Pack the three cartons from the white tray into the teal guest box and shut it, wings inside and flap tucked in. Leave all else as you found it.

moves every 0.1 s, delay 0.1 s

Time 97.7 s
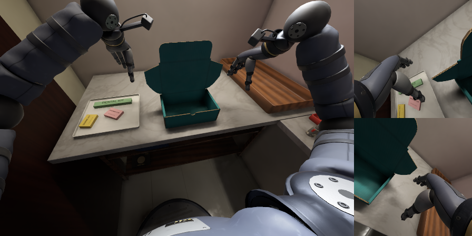C547 R564560360500600500473500596096t515488623i521606624m504606625r487607622l472604602e619564301 L455555367500600500527500404096t515512623i521394624m504394625r487393622l472396602e407538292

hold
Le503508503
Le508521507
Le512528509
Le516531510
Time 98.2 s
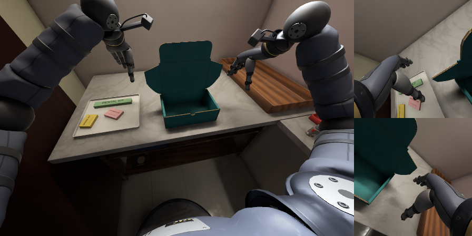C547 R564560360500600500473500596096t515488623i521606624m504606625r487607622l472604602e619564301 L455555367500600500527500404096t515512623i521394624m504394625r487393622l472396602e409542294

Le518530508
Le521528508
Le523526507
Le525525506
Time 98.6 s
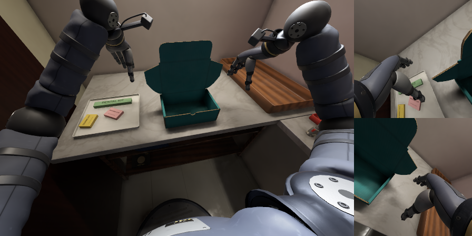C547 R564560360500600500473500596096t515488623i521606624m504606625r487607622l472604602e619564301 L455555367500600500527500404096t515512623i521394624m504394625r487393622l472396602e416555297

Le525521505
Le525518504
hold
hold
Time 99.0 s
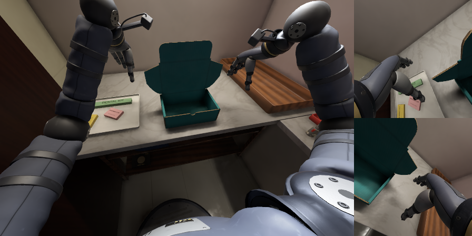C547 R564560360500600500473500596096t515488623i521606624m504606625r487607622l472604602e619564301 L456555367501600500527500404096t515512623i521394624m504394625r487393622l472396602e427564300

hold
hold
hold
R500499500 L500499500
R500497500e500497500 L500496500e502498500
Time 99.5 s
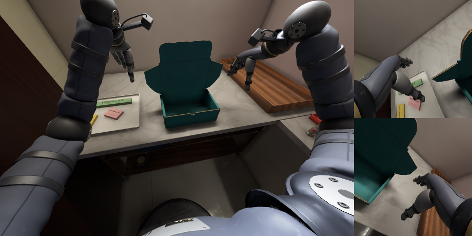C547 R564560360500600500473500596096t515488623i521606624m504606625r487607622l472604602e619564301 L455555367500600500527500404096t515512623i521394624m504394625r487393622l472396602e428565300

R500493499e500492500 L500492499e502494500
R500488499e500488499 L500488499e501489500
R500484499e500483500 L500484500e500485500
R499480500e499481501 L500481500e501481500
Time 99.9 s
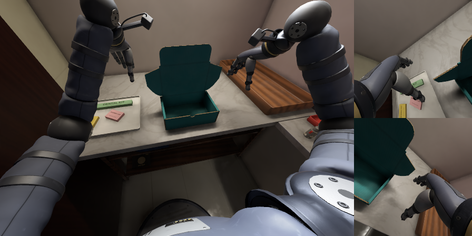C547 R564560360500600500473500596096t515488623i521606624m504606625r487607622l472604602e619565301 L455555366500600500527500404096t515512623i521394624m504394625r487393622l472396602e428566300

R500476500e498479502 L500477500e501478500
R500473500e498477503 L500473500e501474501
R500477500e499479501 L500477499e500478500
R499478500e499479501 L500478499e500479500
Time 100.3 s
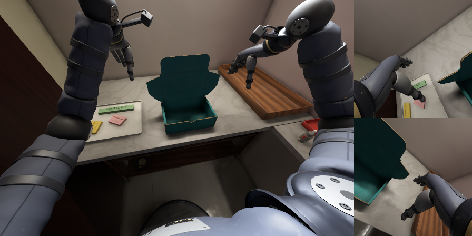C547 R564558360500600500473500596096t515488623i521606624m504606625r487607622l472604602e619564302 L456553367500600500527500404096t515512623i521394624m504394625r487393622l472396602e429565300

R499479500e500478500 L499479500e500479500
R500479500e500479500 L500479500e500478500
R500479499e500479499 L500479500e500479500
R500478500e501477499 L500478500e500478500
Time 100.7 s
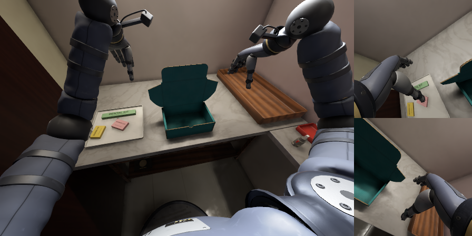C547 R564558360500600500473500596096t515488623i521606624m504606625r487607622l472604602e618565302 L456553366500600500527500404096t515512623i521394624m504394625r487393622l472396602e429565300

R500477500e500477500 L500478500e500478500
R500477500e500478500 L500477500e500477500
R500477500e500478500 L500477500e500477500
R500479500e501478499 L500479500e500479500
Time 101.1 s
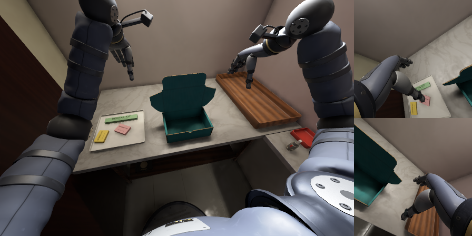C547 R564558360500600500473500596096t515488623i521606624m504606625r487607622l472604602e618565302 L456553367500600500527500404096t515512623i521394624m504394625r487393622l472396602e429565300

R500480499e501479499 L500481500e499481500
R500481499e500482500 L500481500e500482500
R500481500e499482501 L499481500e500481500
R500481500e500481500 L500481499e500481500
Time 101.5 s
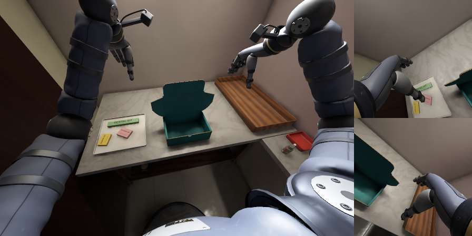C547 R564558360500600500473500596096t515488623i521606624m504606625r487607622l472604602e619564302 L456553367500600500527500404096t515512623i521394624m504394625r487393622l472396602e429565300

R500482500e500481500 L500482499e500482500
R499482500e500482500 L500482500e500482500
R499481500e500481500 L500480500e500481500
R500481500e500481500 L500481500e500481500
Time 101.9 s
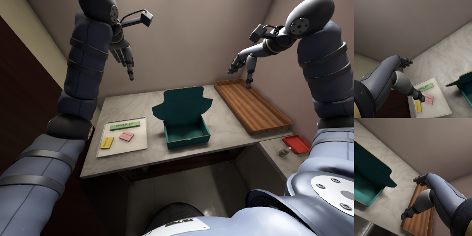C547 R564558360500600500473500596096t515488623i521606624m504606625r487607622l472604602e619564302 L456553367500600500527500404096t515512623i521394624m504394625r487393622l472396602e429565300

R500481500e500481500 L500481500e500482500
R500482499e500482500 L500483500e500483500
R500483499e500483500 L500483499e500483500
R500483500e500483499 L499484499e500484500
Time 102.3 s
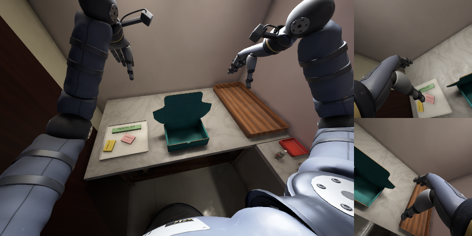C547 R564558360500600500473500596096t515488623i521606624m504606625r487607622l472604602e619564302 L456553367500600500527500404096t515512623i521394624m504394625r487393622l472396602e429564300

R500481500e500481500 L499481500e500481500
R500481500e500481500 L500481500e500481500
R500482500e500482500 L500482500e500481500
R500484500e501482498 L500484500e499483499
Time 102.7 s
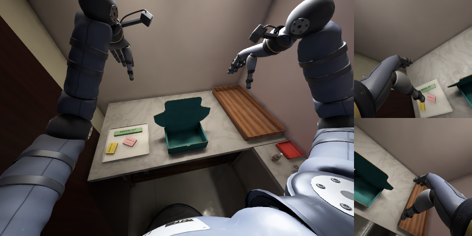C547 R564558360500600500473500596096t515488623i521606624m504606625r487607622l472604602e619564302 L456553367500600500527500404096t515512623i521394624m504394625r487393622l472396602e429565300

R500487500e503482496 L500487500e499486499
R500491499e502487497 L500491499e499491499
R500496499e500496499 L499495499
Re499499501 L499498500
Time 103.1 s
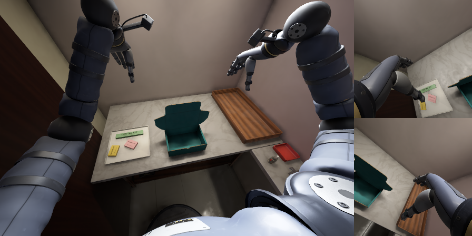C547 R564560360500600500473500596096t515488623i521606624m504606625r487607622l472604602e619564301 L456555366500600500527500404096t515512623i521394624m504394625r487393622l472396602e428566300

hold
hold
hold
hold
B496500503
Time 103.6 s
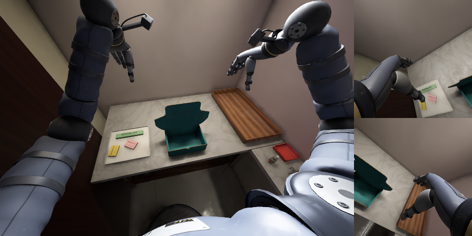C547 R564560360500600500473500596096t515488623i521606624m504606625r487607622l472604602e619564301 L455555366500600500527500404096t515512623i521394624m504394625r487393622l472396602e428565300

B487500510
B474500520
R499497495 B462499530
B452498538
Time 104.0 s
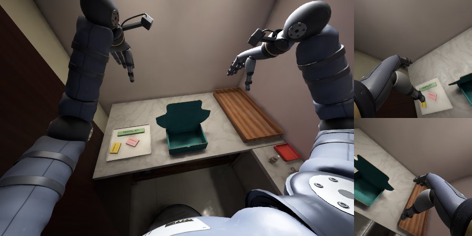C548 R564560360500600499473501596096t515488623i521606624m504606625r487607622l472604602e619564299 L455556366500600499527499404096t515512623i521394624m504394625r487393622l472396602e428565298

B444498543
R499498498 L499498497 B439498545
B436497548
L501500500 B435497550
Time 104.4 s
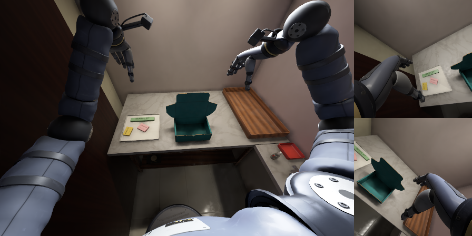C547 R564559360500600500473500596096t515488623i521606624m504606625r487607622l472604602e620564301 L455555366500600500527500404096t515512623i521394624m504394625r487393622l472396602e429565300

B437497547
B441497544
B447498539
B456498532
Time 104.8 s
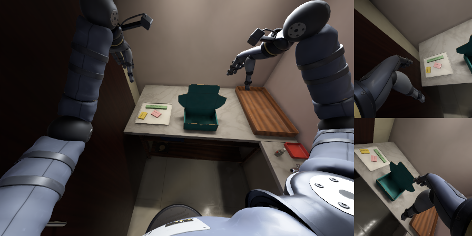C547 R563559360500600500473500596096t515488623i521606624m504606625r487607622l472604602e619564302 L455555366500600500527500404096t515512623i521394624m504394625r487393622l472396602e428565301

L502501503 B467499524
R501502504 B479499516
R501502504 L501502505 B490500505
B498500496
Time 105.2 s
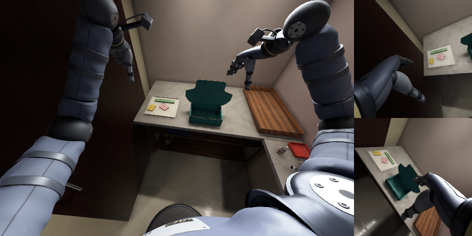C547 R563559360500600500473500596096t515488623i521606624m504606625r487607622l472604602e619564303 L455554367500600500527500404096t515512623i521394624m504394625r487393622l472396602e428565301

L500501503 B501500484
B501500471
R502500498 L502499499 B500500459
B500500448
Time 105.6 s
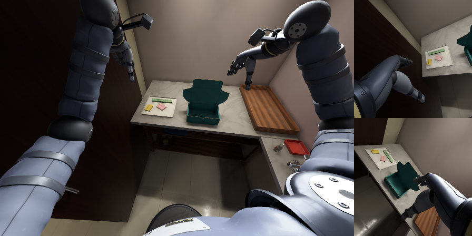C548 R564560360500600500473500596096t515488623i521606624m504606625r487607622l472604602e620564300 L456555366500600500527500404096t515512623i521394624m504394625r487393622l472396602e429565299

L503499499 B500500439
R502500500 L502500500 B500500432
L501500501 B500500427
B500500424
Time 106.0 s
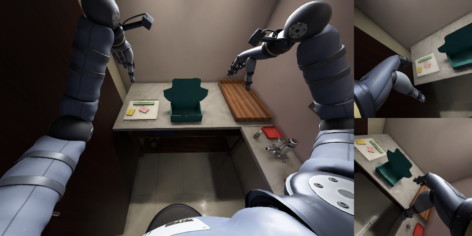C547 R564560360500600500473500596096t515488623i521606624m504606625r487607622l472604602e620564301 L456555367500600500527500404096t515512623i521394624m504394625r487393622l472396602e429565300

R500499498 B500500423
B500500424
R500499499 B500500427
B500500432
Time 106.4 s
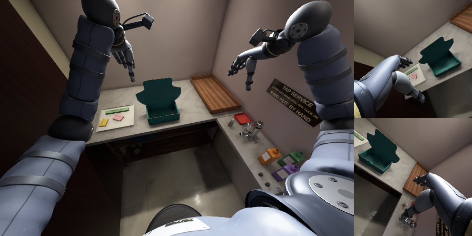C547 R564560360500600500473500596096t515488623i521606624m504606625r487607622l472604602e620564300 L456555367500600500527500404096t515512623i521394624m504394625r487393622l472396602e429565300

B500500439
B500500448
R498499500 L498500499 B500500459
B500499471
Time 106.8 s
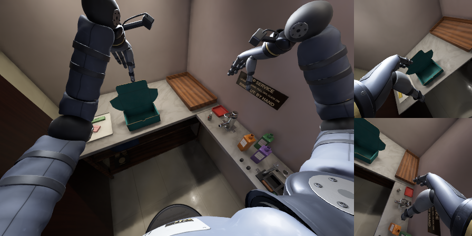C547 R564560360500600500473500596096t515488623i521606624m504606625r487607622l472604602e619564300 L456555367500600500527500404096t515512623i521394624m504394625r487393622l472396602e429565300

R497500500 B500499483
L497500499 B502499495
L497500499 B511500503
B526500508
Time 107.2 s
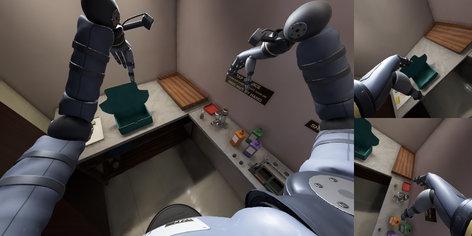C547 R564560360500600500473500596096t515488623i521606624m504606625r487607622l472604602e619564301 L456555367500600500527500404096t515512623i521394624m504394625r487393622l472396602e428565300

B540500512
B550500515
B555501518
B555501517
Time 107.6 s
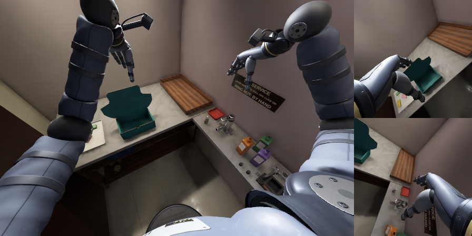C547 R564559360500600500473500596096t515488623i521606624m504606625r487607622l472604602e619564301 L455555366500600500527500404096t515512623i521394624m504394625r487393622l472396602e428565301

B550501514
B540500510
R501498496 B526500506
B511500503
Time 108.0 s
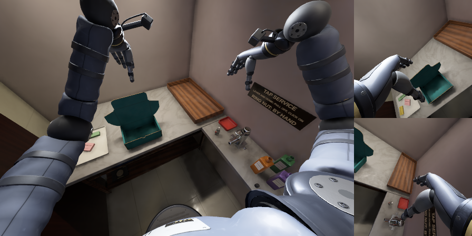C548 R564560360500600500473500596096t515488623i521606624m504606625r487607622l472604602e620564300 L456555366500600500527500404096t515512623i521394624m504394625r487393622l472396602e429565299

hold
hold
hold
hold
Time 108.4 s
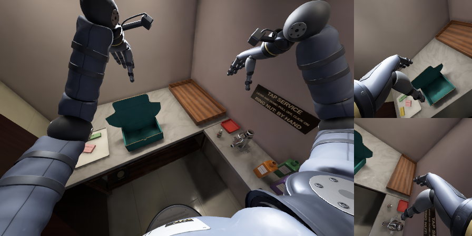C547 R564559360500600500473500596096t515488623i521606624m504606625r487607622l472604602e619564302 L455555366500600500527500404096t515512623i521394624m504394625r487393622l472396602e428565300

hold
hold
hold
hold
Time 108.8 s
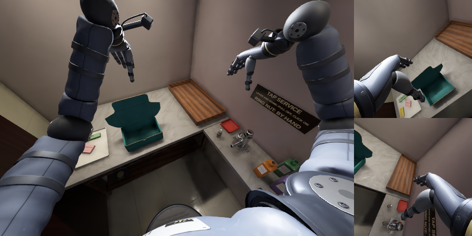C548 R564560360500600500473500596096t515488623i521606624m504606625r487607622l472604602e619564300 L456555366500600500527500404096t515512623i521394624m504394625r487393622l472396602e428565299

hold
L489511498500501500500t500496501i500504501m500504500r500504500l500503502e482506494
L478523495500503500500t500489501i500512501m500512500r500512500l500509505e466512488
L467532491500504500500t500489501i500514501m500512500r500512500e453517480
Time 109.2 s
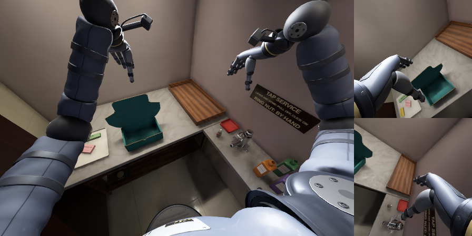C547 R564560360500600500473500596096t515488623i521606624m504606625r487607622l472604602e619564301 L454556366500600500527500404096t515511623i521396625m504395625r488394622l472396603e425566299

L462537489500504499500t500488500i500511500m500512500r500512500l501509504e453520475
L460540488500504499500t500494501i500501500m500501500r500506500e459526471
L462540488500505500500t500480500i500508500m500505500r500504500l500504502
L462539489499505500500t500495500i500502500m500501500r500502500
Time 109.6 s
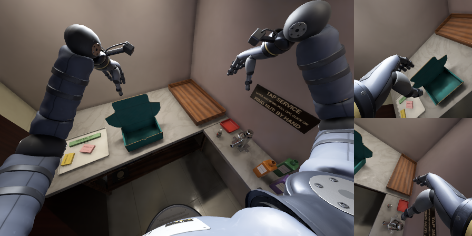C547 R564559360500600500473500596096t515488623i521606624m504606625r487607622l472604602e620564301 L439572362500600500521500402073t515497625i521410626m504408625r488409622l473407608e407575289

L462539489499504500500t501483499i500510500m500506500
L461539489500504500500t500508499i500498500m500502500
L460539489500505500500m500501500
L460539489500505500500
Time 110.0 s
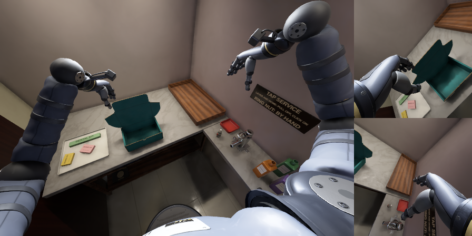C547 R564560360500600500473500596096t515488623i521606624m504606625r487607622l472604602e619564301 L422589357500600500514500401054t516484625i521417626m504412625r488411622l473411609e395587274

L461539489500504500500e485519465
L462539489500504500500e488518467
L462540489500504500500
L461540489500504500500
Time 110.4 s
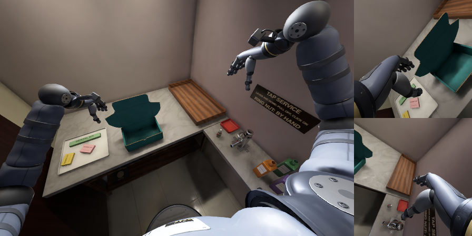C547 R564560360500600500473500596096t515488623i521606624m504606625r487607622l472604602e619564301 L406606352500600500507500400067t515494624i521412626m504412625r488411622l473411609e388594260

L461539489500505500500
L461539489500505500500
L461539489501504500500
L461539489501504500500
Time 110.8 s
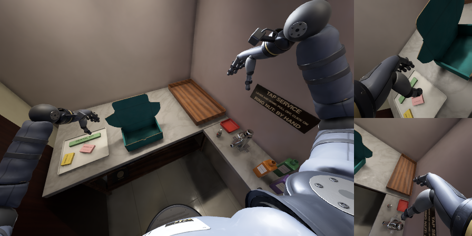C547 R564559360500600500473500596096t515488623i521606624m504606625r487607622l472604602e619564301 L389623348500600499500499400067t515494624i521412626m504412625r488411622l473411609e384597248

L462539489500504500500
L462539489500504501500
L463538489500504501500
L467533491500504500500
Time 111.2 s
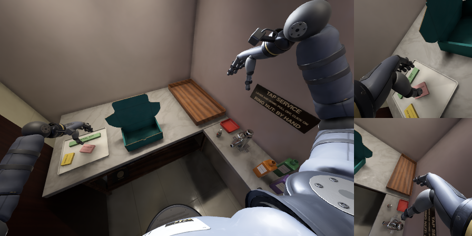C547 R564559360500600500473500596096t515488623i521606624m504606625r487607622l472604602e619564301 L372640343500600500494500400067t515494624i521412626m504412625r488411622l473411609e383599242

L475526493500503500500
L487514496
hold
hold
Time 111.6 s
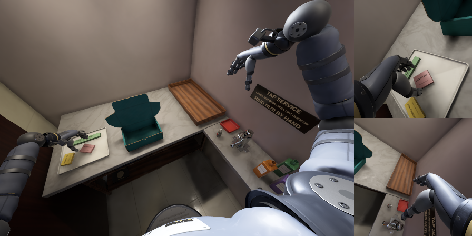C547 R564559360500600500473500596096t515488623i521606624m504606625r487607622l472604602e619564301 L361651340500600500490500401067t515494624i521412626m504412625r488411622l473411609e384599242

L500499500
L499501500
L500509500
L501518500t500494500i500503500m500504500r500504500l500503500
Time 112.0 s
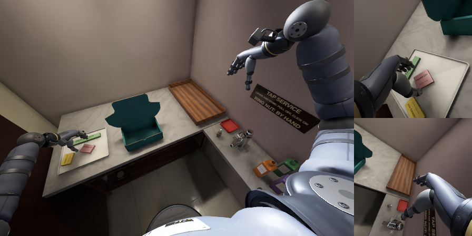C547 R564559360500600500473500596096t515488623i521606624m504606625r487607622l472604602e619564301 L361651340500600500490500401067t515494624i521412626m504412625r488411622l473411609e383599242

L501524500t500493500m500505500r500505500l500503500
L500525500i500504500m500505500r500505500l500502500
L500524500t500495500i500504500m500505500r500505500l499499499
L500521500t500496500i500504500m500505500r500505500l499497498
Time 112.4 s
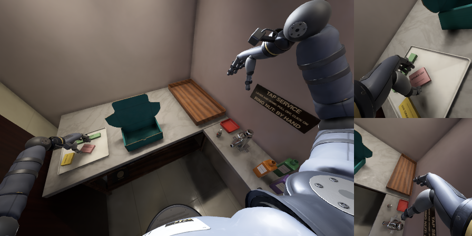C547 R564559360500600500473500596096t515488623i521606624m504606625r487607622l472604602e619564301 L361660340500600500490500401058t515488624i521415626m504416625r488416622l474417611e386602244

L501512500t500496501i500504500m500505500r500505500l499497498
L500504500t500496501i500504500m500505500r500505500l499492498
Lt500501500i500505500m499500500r500505500
Li500505500m500499500r499500500
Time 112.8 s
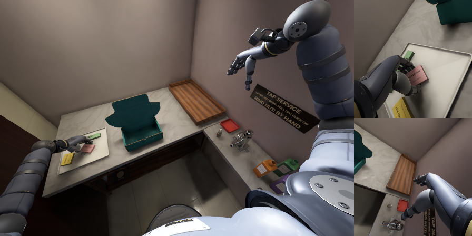C547 R564559360500600500473500596096t515488623i521606624m504606625r487607622l472604602e619564301 L361665340500600500490500401050t515485625i521420626m504421626r488422622l473416611e388603246

L500500499t500498500i500501500m500501500r500501500
L500488499t500492499i500502499m500503499
L501473499t500488499i500503499
L504458500500499500500t500490499
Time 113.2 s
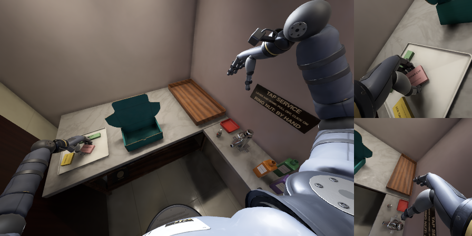C547 R564559360500600500473500596096t515488623i521606624m504606625r487607622l472604602e619564301 L361664340500600500490500401049t516486625i521422626m504422625r487423622l472410609e387603245

L512453499500498500500i500504500m500503500r500502500
L526460497500497500500i500505500
L541473495500495500500
L550485494500493500500r500502500
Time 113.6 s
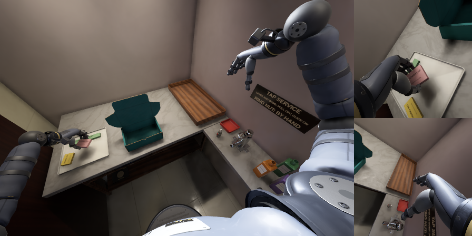C547 R564559360500600500473500596096t515488623i521606624m504606625r487607622l472604602e619564301 L367646339500600500492500400048t515484624i521421625m504422625r487424622l472410609e383600239

L552491495500493499500
L554494498500493499500
L554495501500492499500
L553497507500492500500r500502500
